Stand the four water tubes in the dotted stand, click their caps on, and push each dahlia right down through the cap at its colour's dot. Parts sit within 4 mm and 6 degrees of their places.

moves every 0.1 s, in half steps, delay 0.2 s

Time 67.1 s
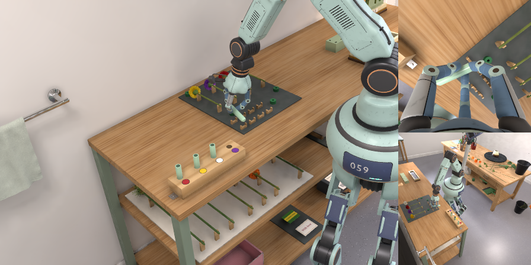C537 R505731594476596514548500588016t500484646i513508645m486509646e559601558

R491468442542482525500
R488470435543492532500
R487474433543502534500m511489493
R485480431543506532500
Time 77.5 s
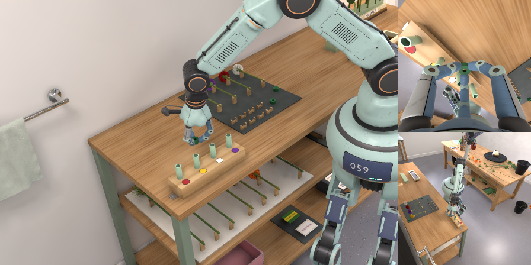C537 R472724544488598516551492585017t500484646i514508645m485509646e548609531

R459492414505500505500
R472502439
R482512465
R490514484
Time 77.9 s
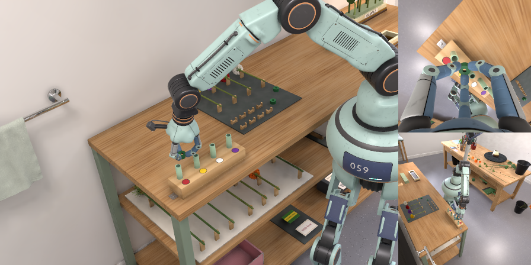C537 R462722522484596521552490585017t500484646i514508645m485509646e545614521

hold
hold
Rt500511495i488494494m514492493
hold
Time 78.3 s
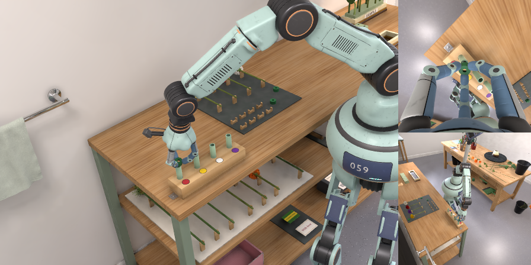C537 R460724518484596521552490585017t500484646i514508645m485509646e543618518

hold
R498508502494500499500
R496514501488500498500
R495512503
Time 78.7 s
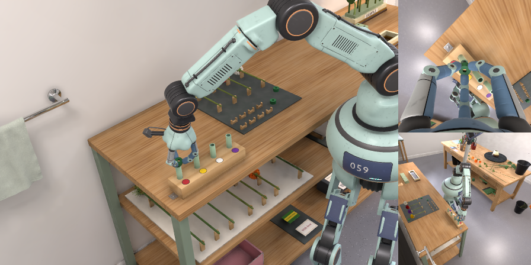C537 R460724518484597520552491585017t500484646i514508645m484509646e543618518

R498506502
R498502502
R497502506498500500500
R495502507495500495500
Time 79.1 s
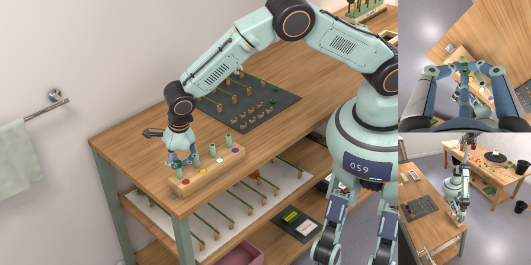C537 R459726519485598516552494585017t500484646i514508645m484509646e542619520

R495502507489500492500
R493502507480500485500
R495502507475500482500
R495506505478500484500
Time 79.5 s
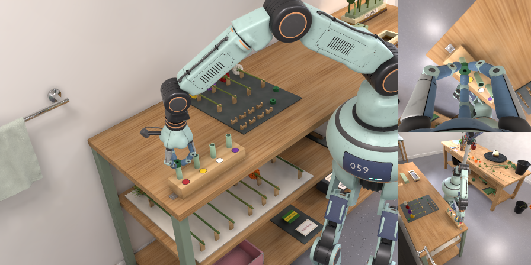C537 R459726520489599510552497586017t500484646i514508646m484509646e540620522

R498508502484500487500
R500510498491498492500
R500512498
R500516498
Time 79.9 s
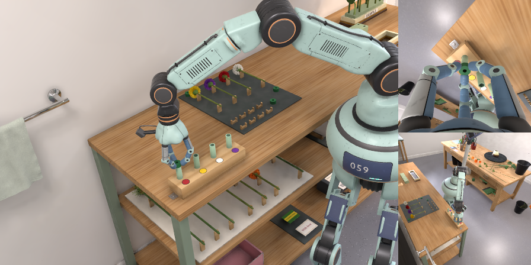C537 R458727520501600496552503586017t500484646i514508646m484509646e536626527

R500520498500502500500
hold
R502514500
hold
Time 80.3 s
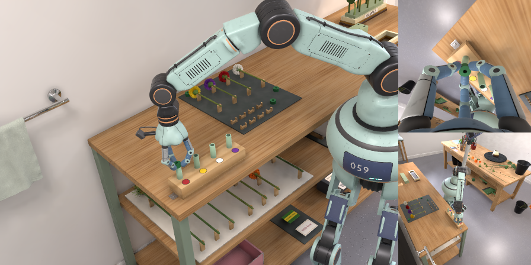C537 R458728520501600495552504586018t500484646i514509646m485510646e535627527

hold
R500504500t499517490i480488488m523486485
Rt499524485i471483479m531481476
R500506500t499525484i471483478m531481475
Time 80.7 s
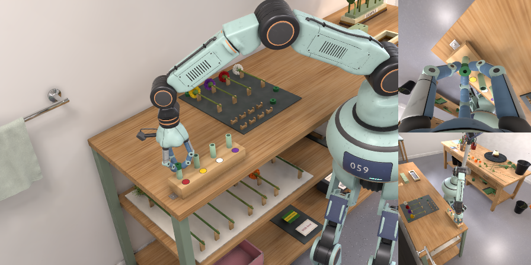C537 R458730520501600495552504586018t500484646i514509646m484510646e535627527

R500508500
hold
Ri472483480
hold
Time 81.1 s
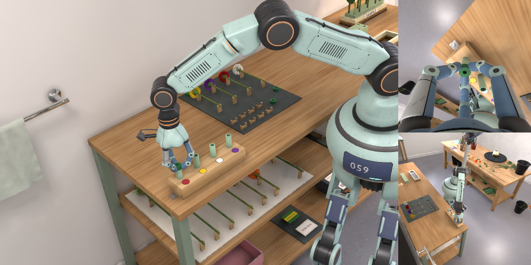C537 R458730520501600495552504586016t500485645i513508645m485509646e534627527

hold
R500502500t500513494i485491492m518490490
R500498500t500501500i499500500m501500500
R500498500t500498500i501501500m498501500
R500494500t500496500i503502500m497502500
R502480500t500492499i506503500m495503499
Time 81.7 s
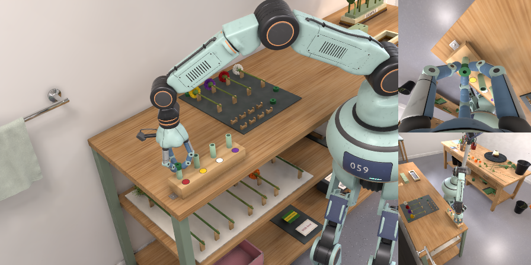C537 R458730520501600495552503586019t500484646i514509645m483510647e535627527

R505464507t500491500i508504501m494503500
R524458528t500494501i506503501m496502500
R544460554
R563472575500502500500
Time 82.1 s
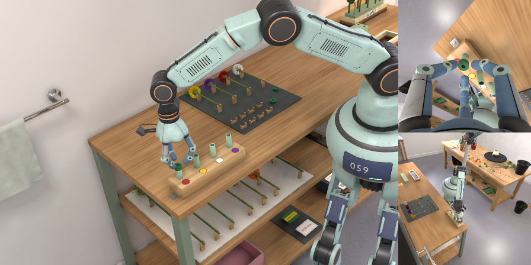C537 R459726520501600495552503586031t500476645i519512646m479513646e536625527

R574488589502504500500
R579498596502506498500
R581502597502506498500
R580504594502504498500
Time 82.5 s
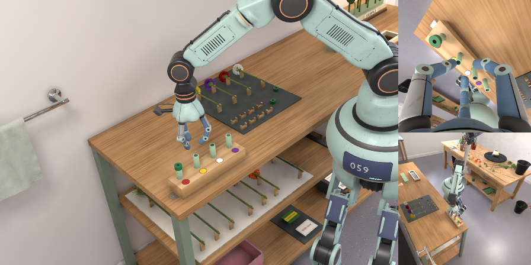C537 R473720538500600496553504585037t500474647i522513646m477514646e545612533

R581506597502504498500
R579510596502504498500
R579512596502504500500
R578512594504504501500
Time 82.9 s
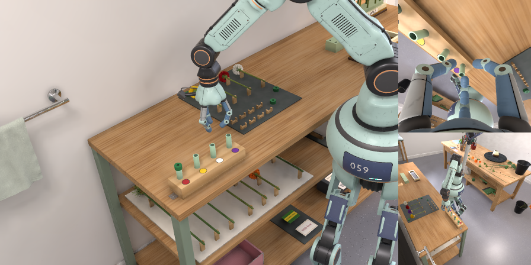C537 R490721560501600496556503583037t500474647i522513646m477514646e553604542

R580514594504504499500
R578516594502504498500
R576518594502504498500
R576522594502504498500
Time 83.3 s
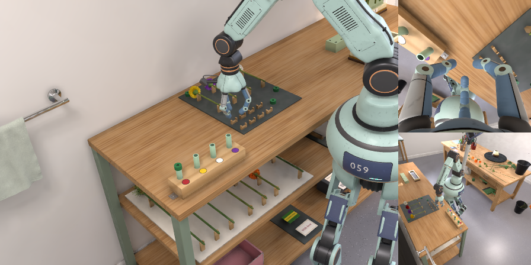C537 R507724581500600498559502581037t500474647i522513646m477514646e559599551

R576524592504504501500
R578526594504504501500
R578526592502506498500
R576528594502506498500
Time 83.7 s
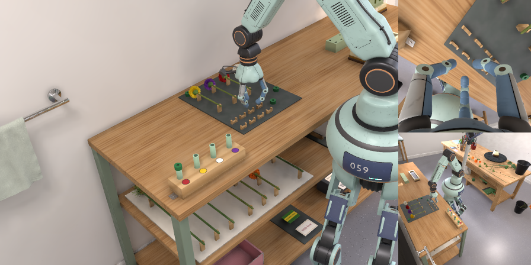C537 R523729601499600499561501579037t500474647i522513646m477514646e563599562

R572532591
R564532580502502500500
R550530563504502501500
R534528542502502498500
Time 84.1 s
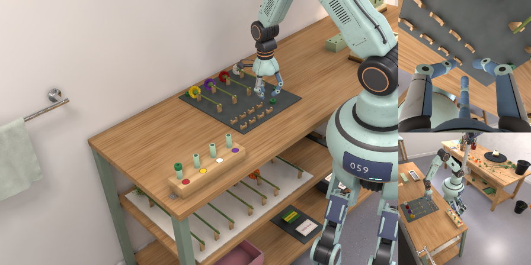C537 R539735622500600499564501577037t500474647i522513646m477514646e567602576

R517526521
R507516507
R502506500502500500500
hold
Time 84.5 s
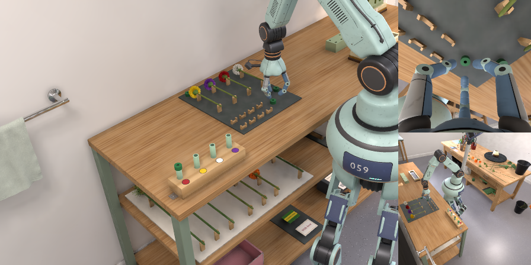C537 R546741630500600500565500576037t500474647i522513646m477514646e568606586

hold
hold
R498510502
R498522502502500500500
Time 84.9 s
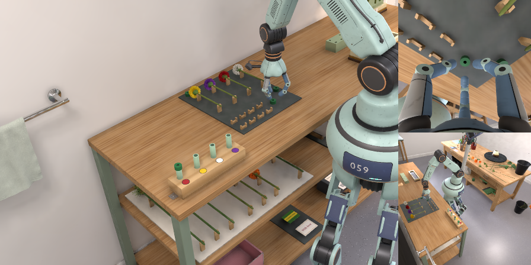C537 R546741629500600500565500576037t500474647i522513646m477514646e568607586

R498528500
R500526500
R500520500
R500516500
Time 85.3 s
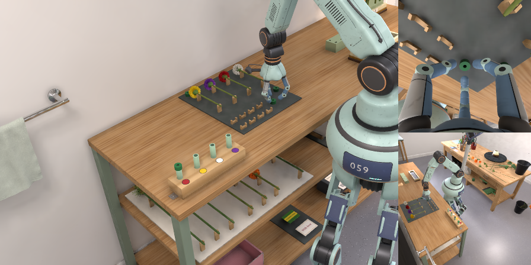C537 R545746630500600501564499576037t500474647i522513646m477514646e567609587

hold
R500502500
hold
hold
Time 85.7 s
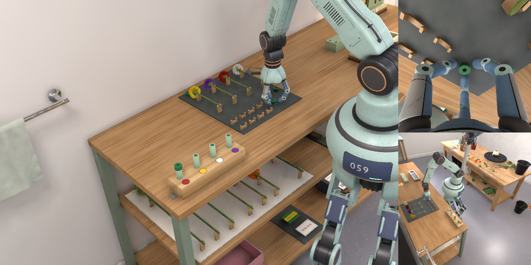C537 R545749630500600501565499576037t500474647i522513646m477514646e565611589

Rt500505500i497498500m504498500
hold
Rt500505500i497497500m504498500
Rt500505500i497498500m504498500
Rt500505500i496498500m504498500
Rt500505500i496498500m504497500
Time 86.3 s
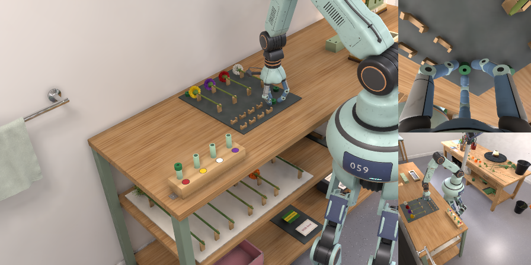C537 R545749630500600501565499576029t500479647i520512646m480512646e565611589

Rt500505500i496498500m504497500
Rt500501500i499499500m501499500
Rt500505497i494496496m506496496
Rt500509495i488493493m512493493
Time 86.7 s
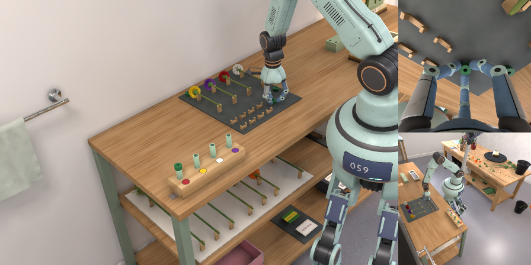C537 R545749630500600501565499576021t500483647i517510647m483510647e565611589

R500498500t500512494i485492492m515491492
R500482500i487493493m514492492
R497464495
R485448479t500510495i488494494m515492492
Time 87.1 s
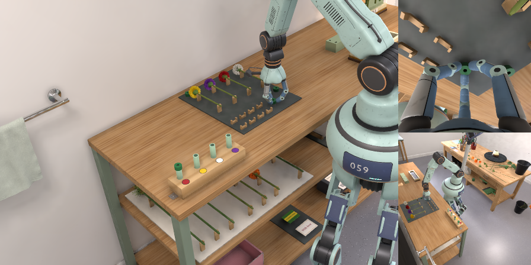C537 R545748630500600501564499576018t500485646i515508645m484509646e565611589

R468438458502500500500
R450442433506500503500
R437452415505502505500
R433464406505502505500
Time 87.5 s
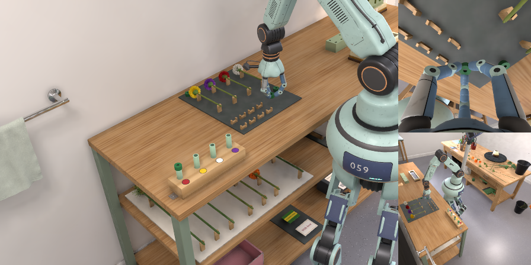C537 R542738625499600502564499576017t500485646i515508645m484509646e568604581

R431468403505500505500
R431472405503500505500
R429474405503500505500
R427478403505500505500
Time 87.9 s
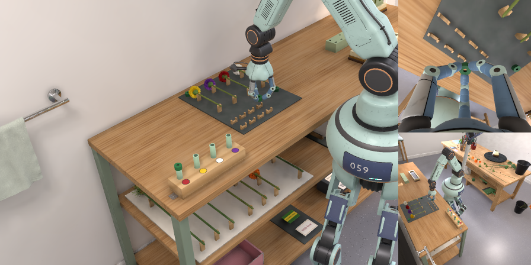C537 R528729605496600507565497576017t500485646i515508645m484509646e567597563

R427480401505500505500
R427482401505500505500
R429484403503500505500
R427486403503500507500i487495494
